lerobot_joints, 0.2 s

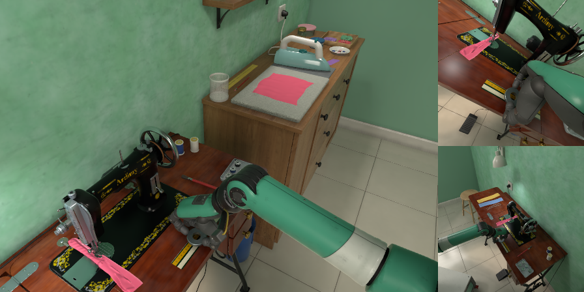R joints -38 11 84 5 -58 -8, 541 405 775, 0 0 -100, 71 71 0, 24, tips 24 26 134, 25 88 134, 9 54 80. Camera 72 460 1437, 77 -19 -61, -24 -97 0
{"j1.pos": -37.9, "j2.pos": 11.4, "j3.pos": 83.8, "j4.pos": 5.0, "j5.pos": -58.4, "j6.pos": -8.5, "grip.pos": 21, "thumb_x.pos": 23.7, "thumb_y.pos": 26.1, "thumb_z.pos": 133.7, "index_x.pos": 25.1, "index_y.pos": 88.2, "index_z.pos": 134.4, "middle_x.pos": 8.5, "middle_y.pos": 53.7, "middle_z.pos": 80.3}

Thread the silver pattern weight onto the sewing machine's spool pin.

{"j1.pos": -38.0, "j2.pos": 11.5, "j3.pos": 87.2, "j4.pos": 4.7, "j5.pos": -61.8, "j6.pos": -8.0, "grip.pos": 8, "thumb_x.pos": 24.7, "thumb_y.pos": 35.1, "thumb_z.pos": 130.7, "index_x.pos": 26.1, "index_y.pos": 81.1, "index_z.pos": 132.4, "middle_x.pos": 8.5, "middle_y.pos": 55.7, "middle_z.pos": 79.3}
